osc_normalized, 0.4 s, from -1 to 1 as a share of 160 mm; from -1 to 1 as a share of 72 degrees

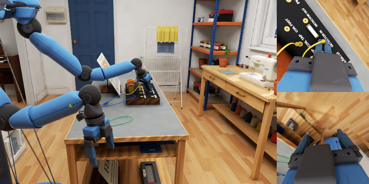R 612 -132 48, 14 2 -99, -23 -97 -5, 94. L 638 621 82, 30 50 -81, 87 -50 1, 10. Base. Camera 892 -727 493, -23 92 -31, 97 24 1

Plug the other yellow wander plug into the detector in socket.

[0.000, 0.000, 0.000, 0.000, 0.000, 0.000, -1.00, 0.001, 0.000, -0.049, 0.000, 0.000, 0.000, 0.99, 0.000, 0.000, 0.000]
